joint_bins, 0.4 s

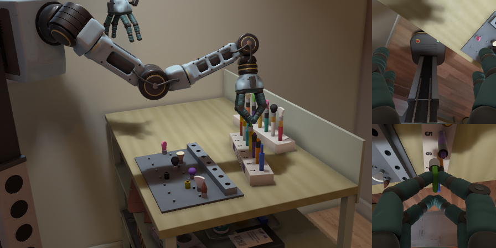R joints 37 24 29 68 -23 -112 -2, 417 -596 173, -26 -25 -93, 72 -70 -1, 0, tips 19 -6 130, 19 10 131, -19 4 130, -19 -5 130. L joints 108 4 -86 84 -73 97 -8, 406 -70 389, 0 0 -100, 0 -100 0, 112, tips 19 66 131, 19 -66 131, -19 -66 131, -19 66 131. Torso joints 792. Base. Camera -635 -1209 610, 72 60 -35, 62 -78 -5

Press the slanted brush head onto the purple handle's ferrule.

132 129 127 120 127 132 132 0 128 128 128 128 128 128 128 128 128 128 128 128 128 128 128 128 128 128 128 255 128 128 128 128 128 128 128 128 128 128 128 128 128 128 128 128
